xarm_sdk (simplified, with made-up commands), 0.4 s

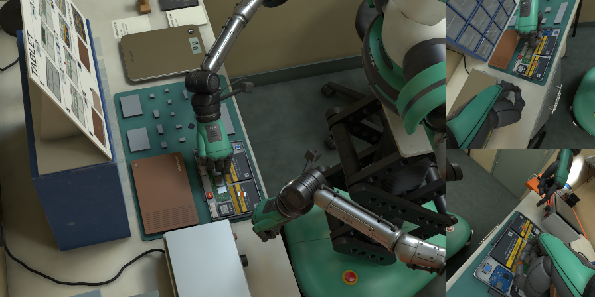R 453 13 6, 0 0 -100, -13 99 0, 1, tips 18 34 106, 18 56 108, 7 44 65, -10 42 57, -22 41 52. L 359 249 78, -29 16 -94, -83 45 33, 0, tips 32 -78 94, 29 -110 121, 5 -41 64, -10 -38 59, -22 -37 55. Base. Camera 604 914 1370, -10 -57 -82, -99 15 1
right.set_servo_cartesian([453.1, 12.8, 5.8, 179.9, 0.0, -172.8])
right.set_gripper_position(9)
right.move_thumb(17.5, 34.3, 106.3)
right.move_index(18.4, 56.4, 108.4)
right.move_middle(6.6, 44.2, 64.8)
right.move_ring(-10.0, 41.9, 57.2)
right.move_little(-21.6, 41.2, 52.1)
left.set_servo_cartesian([358.7, 248.6, 78.1, 160.8, 0.1, -118.5])
left.set_gripper_position(0)
left.move_thumb(32.4, -78.4, 94.4)
left.move_index(28.8, -109.7, 121.3)
left.move_middle(5.4, -40.5, 64.1)
left.move_ring(-9.7, -37.7, 58.9)
left.move_little(-22.0, -37.5, 54.7)
base.move(0.0, 0.0, 0.0)

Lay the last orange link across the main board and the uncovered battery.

right.set_servo_cartesian([453.2, 13.0, 9.3, 179.8, 0.0, -172.8])
right.set_gripper_position(97)
right.move_thumb(17.6, 26.2, 107.8)
right.move_index(17.5, 64.2, 108.0)
right.move_middle(6.6, 44.2, 65.8)
right.move_ring(-10.4, 41.4, 57.7)
right.move_little(-21.3, 41.3, 52.4)
left.set_servo_cartesian([355.0, 298.9, 72.1, 160.7, 0.0, -118.5])
left.move_index(28.6, -110.5, 121.3)
left.move_middle(5.4, -40.7, 63.8)
left.move_ring(-10.2, -37.1, 59.0)
left.move_little(-21.2, -37.1, 54.8)
